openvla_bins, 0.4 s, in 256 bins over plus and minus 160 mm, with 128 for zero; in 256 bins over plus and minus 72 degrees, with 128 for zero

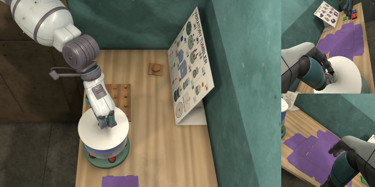R -233 411 787, -3 56 83, 100 -5 7, 119, tips 21 -14 152, 30 130 154, 6 130 154. L -130 88 976, -2 54 84, -58 -69 43, 4, tips 25 -47 152, 33 -73 154, 9 -70 153. Base. Camera 1098, 3 -55 -83

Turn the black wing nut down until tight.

128 128 128 128 128 128 255 128 128 128 128 128 128 128 128 128 128 128 128 126 159 174 0 127 128 128 128 128 128 128 127 129 128 128 128
